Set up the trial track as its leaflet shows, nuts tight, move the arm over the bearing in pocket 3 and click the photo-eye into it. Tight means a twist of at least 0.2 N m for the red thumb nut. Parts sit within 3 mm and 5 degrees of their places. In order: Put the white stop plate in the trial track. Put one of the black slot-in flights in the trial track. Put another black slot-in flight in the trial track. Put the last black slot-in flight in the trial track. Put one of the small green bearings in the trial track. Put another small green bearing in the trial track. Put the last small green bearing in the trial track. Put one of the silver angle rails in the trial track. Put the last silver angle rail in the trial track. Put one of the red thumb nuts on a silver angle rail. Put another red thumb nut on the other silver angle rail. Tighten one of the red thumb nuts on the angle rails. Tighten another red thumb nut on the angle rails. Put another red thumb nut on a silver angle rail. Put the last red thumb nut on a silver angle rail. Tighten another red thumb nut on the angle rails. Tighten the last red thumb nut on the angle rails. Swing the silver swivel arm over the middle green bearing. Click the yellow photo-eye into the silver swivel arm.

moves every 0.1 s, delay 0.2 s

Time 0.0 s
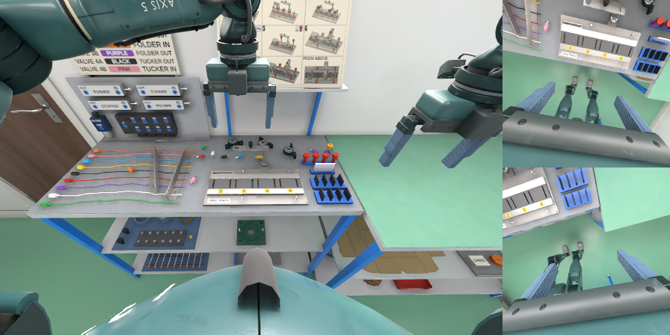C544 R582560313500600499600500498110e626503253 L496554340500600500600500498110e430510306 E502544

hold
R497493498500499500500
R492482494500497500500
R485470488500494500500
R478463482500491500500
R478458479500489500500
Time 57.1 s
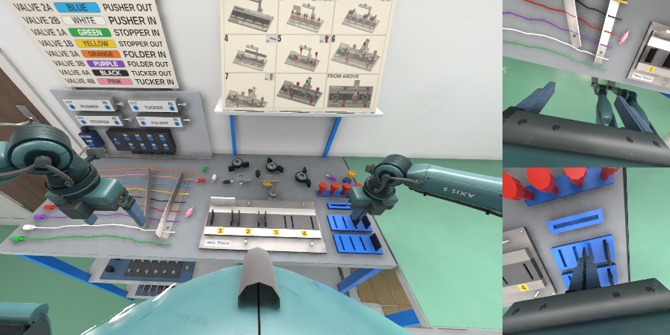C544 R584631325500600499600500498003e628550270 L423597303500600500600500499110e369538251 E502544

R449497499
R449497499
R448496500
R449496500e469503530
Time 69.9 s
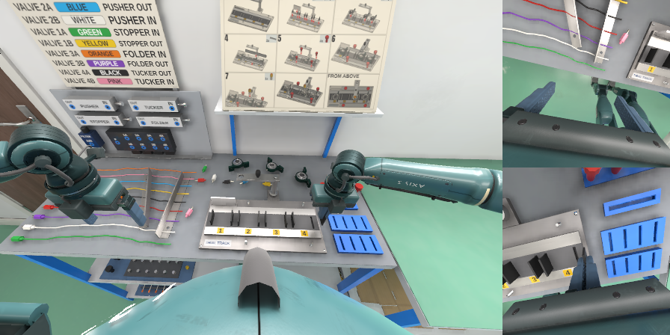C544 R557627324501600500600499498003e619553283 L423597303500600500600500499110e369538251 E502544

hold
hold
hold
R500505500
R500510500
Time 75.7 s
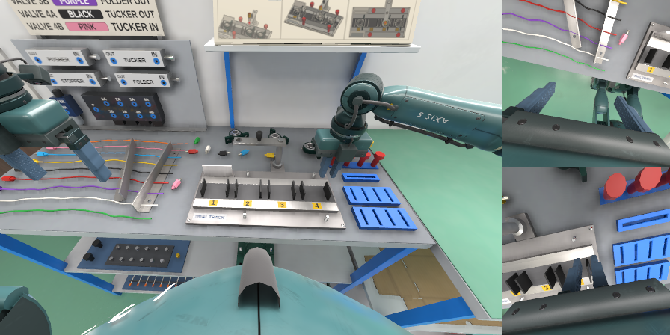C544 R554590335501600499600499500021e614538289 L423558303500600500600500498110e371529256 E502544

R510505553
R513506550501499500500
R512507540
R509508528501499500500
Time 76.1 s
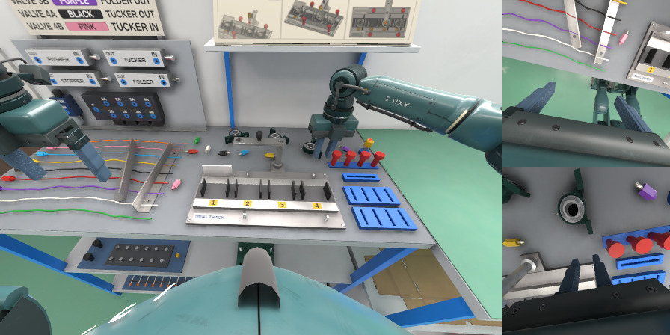C544 R557592357500600498600500503025e604539298 L423558303500600500600500498110e371529255 E502544

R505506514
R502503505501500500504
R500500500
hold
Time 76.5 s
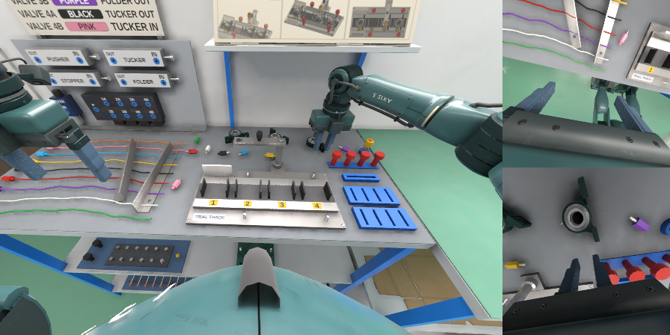C544 R560594367500600498600500505025e596540302 L423558303500600500600500498110e371529255 E502544

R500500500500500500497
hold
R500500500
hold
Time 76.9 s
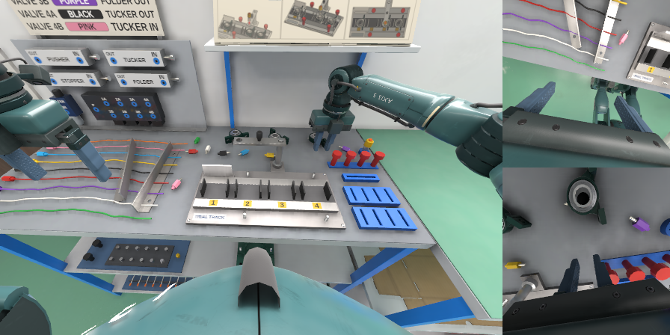C544 R560594367500600499600500504026e597540302 L423558303500600500600500498110e371529256 E502544

hold
R503495505504500500500
R507491511508501500500
R512491519512501500500
R516494524516501500500
R518496527518501500500
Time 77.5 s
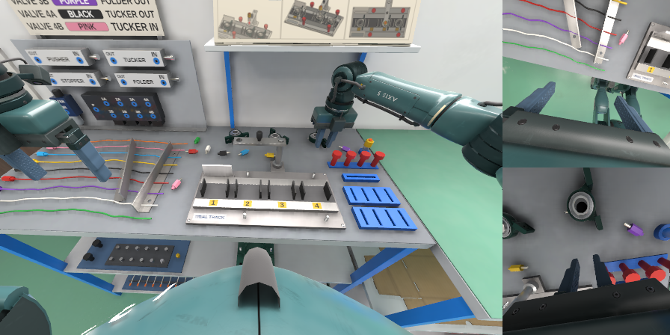C544 R562592370500600506600500504026e598539301 L423558303500600500600500498110e371529256 E502544

R517498526517501500500
R512504519513501500500
R507510511508500500500
R503509505
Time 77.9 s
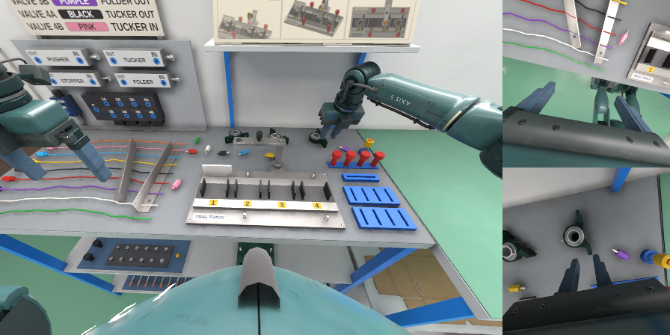C544 R569591381500596529600499502026e603540298 L423558303500600500600500498110e371529256 E502544

hold
hold
hold
hold
R500505501500496500500
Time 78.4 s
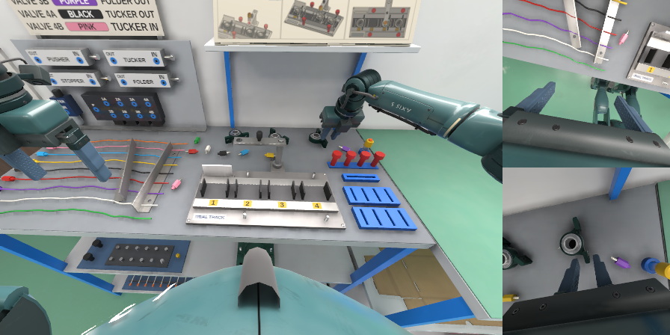C544 R570594383500594534600499502026e604542297 L423558303500600500600500498110e371529256 E502544

R500512503500493500500
R501518502500494500500
R500518501
R500512500
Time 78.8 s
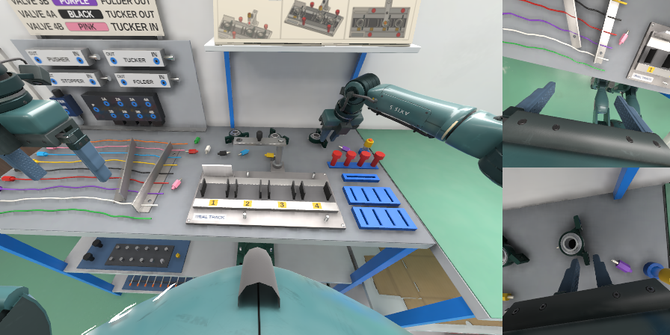C544 R570597384498594533600499509026e604543297 L423558303500600500600500498110e371529256 E502544

hold
hold
R500500500500500500474
hold
hold
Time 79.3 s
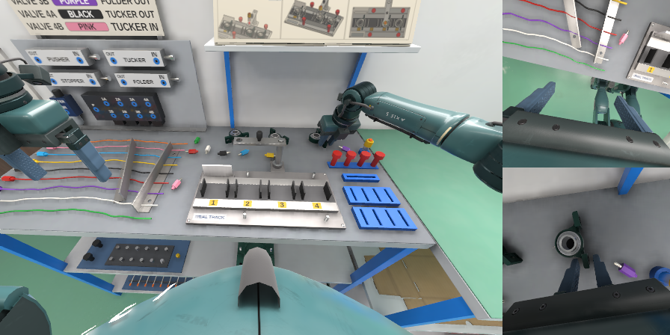C544 R570601384497594533600499510026e604545297 L423558303500600500600500498110e371529256 E502544

hold
hold
hold
R500499500
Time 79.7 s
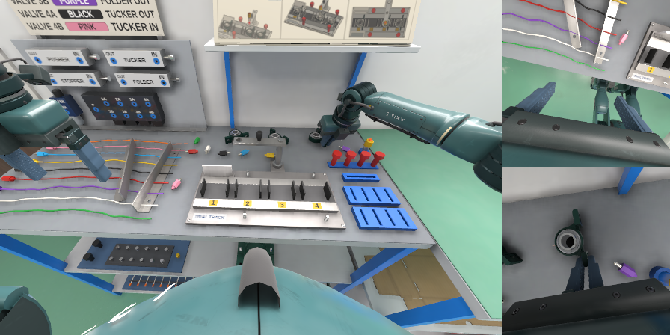C544 R570601384497594533600499510009e604545297 L423558303500600500600500498110e371529256 E502544

R500494500
R500489500
R500485501
R499486500
R500490500
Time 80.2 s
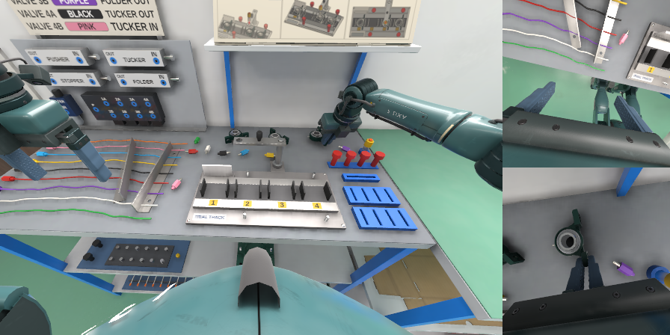C544 R570598383498594533600499510009e604544297 L423558303500600500600500498110e371529255 E502544

hold
hold
hold
R500487494
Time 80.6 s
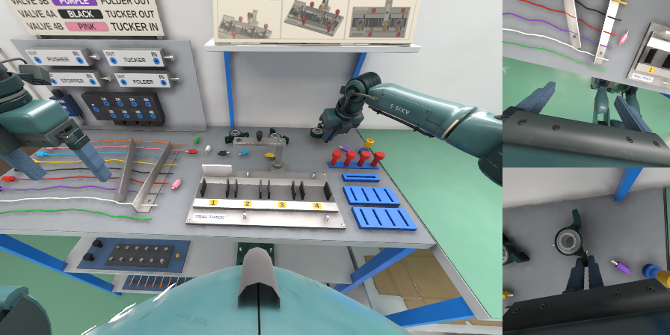C544 R570595384498594533600499510009e604543298 L423558303500600500600500498110e371529255 E502544

R501474486
R502468472501501501500
R502472458501502501500
R499475450500503500500
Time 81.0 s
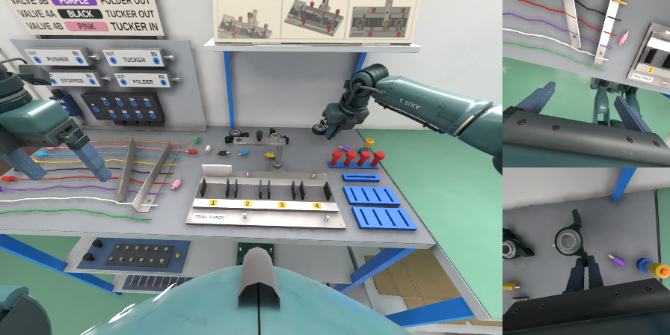C544 R571589380498594533600499510009e606540296 L423558303500600500600500498110e371529255 E502544

R493478448
R482485449500502500500
R474492452500503500500e509492488
R466498455
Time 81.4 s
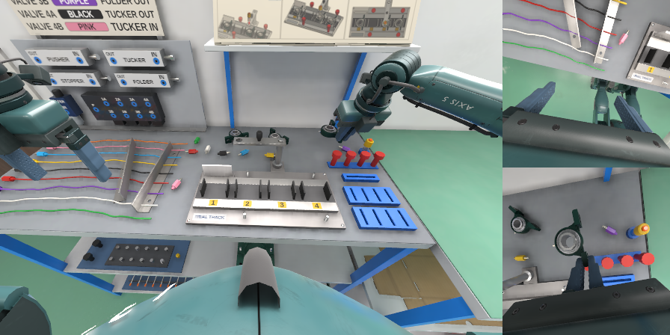C544 R569579359499594534600499506009e618536285 L423558303500600500600500498110e371529255 E502544

R461502458499502501500
R458503460500502501500
R458504460500502500500
R459504460500502500500
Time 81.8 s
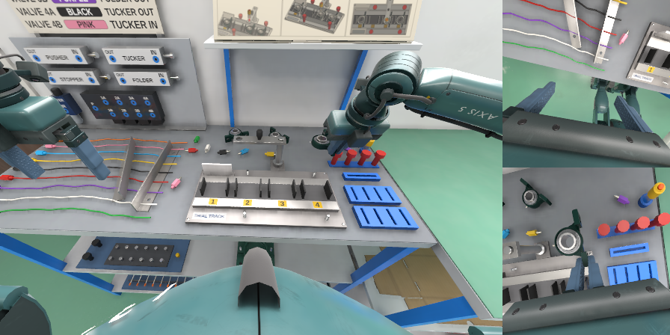C544 R555577341500594534600499503009e620533283 L423557303500600500600500498110e371529256 E502544

R458504460500502500500
R459504461500502501500
R462505464500502501500
R474512474
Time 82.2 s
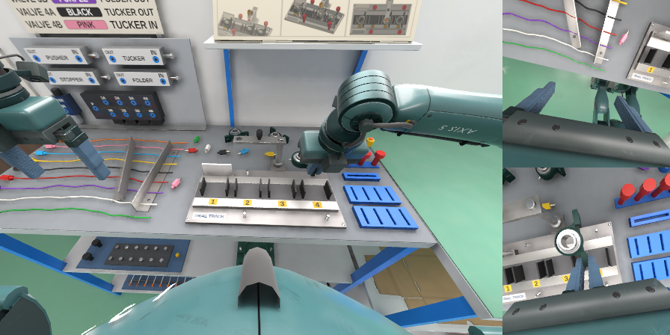C544 R538579324502594534600499499009e613532290 L423557303500600500600500498110e371529256 E502544

R485517486
R495513495
hold
hold
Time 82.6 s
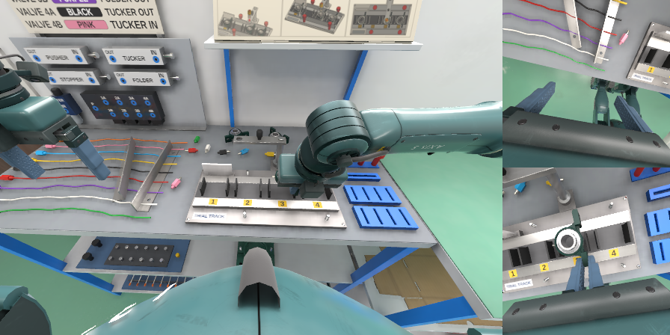C544 R529584315501594534600499498009e603533298 L423557303500600500600500498110e371529256 E502544

hold
R500505499500500500500
R500511499499500500500
R499515499
R499514500
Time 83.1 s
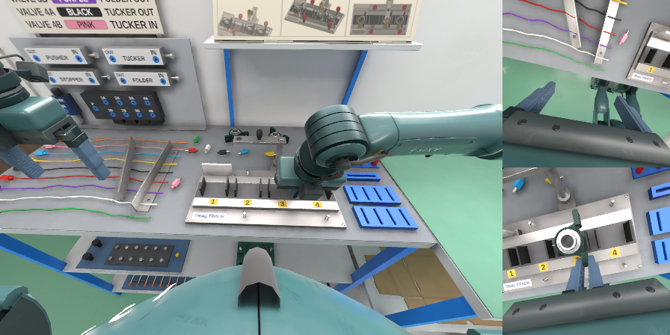C544 R529585315501594534600499498009e603534298 L423557303500600500600500498110e371529256 E502544

R500514500
R500512500
R500507499
hold
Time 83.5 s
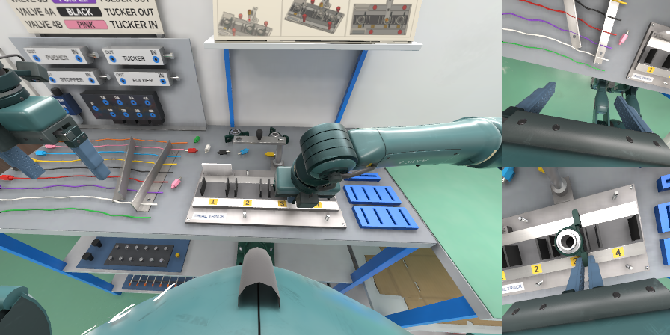C544 R528592315501595533600499498009e603538298 L423557303500600500600500498110e371529256 E502544

hold
R500500500
R500501500500499500514
R500501500500499500509
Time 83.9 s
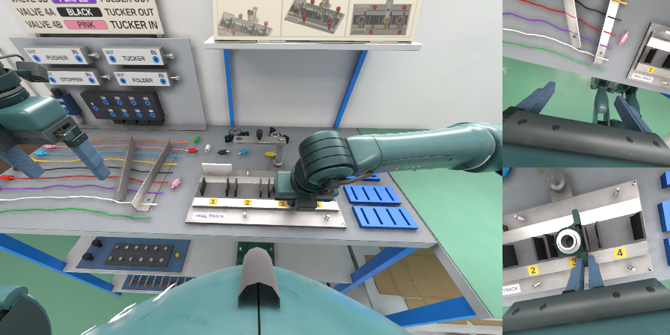C544 R528594314501594533600499498009e603539298 L423557303500600500600500498110e371529256 E502544

R500500500499500500500
hold
hold
hold
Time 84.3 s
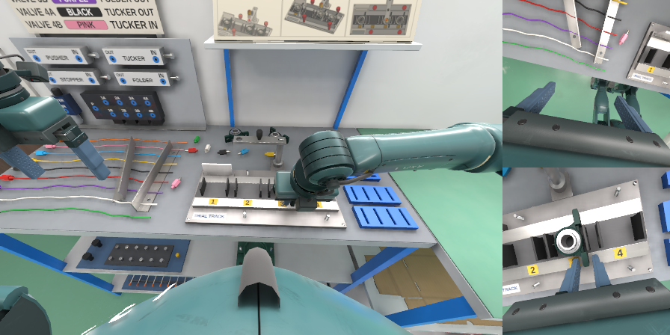C544 R528594314501594533600499499023e603539298 L423557303500600500600500498110e371529256 E502544

hold
hold
R500498500
R500488501
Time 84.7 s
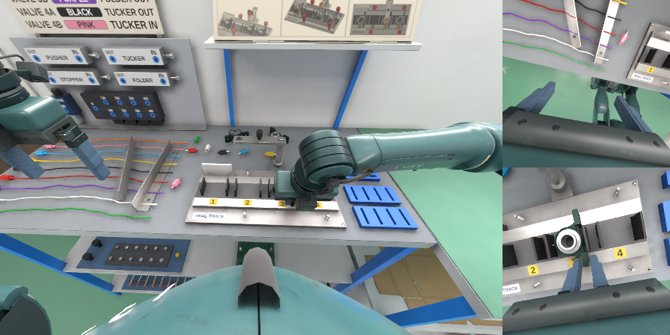C544 R528594314501595532600499499018e603539298 L423557303500600500600500498110e371529256 E502544

R501479503500502500500
R503482510498508500500
R505491516496515500500
R505497520495518501500
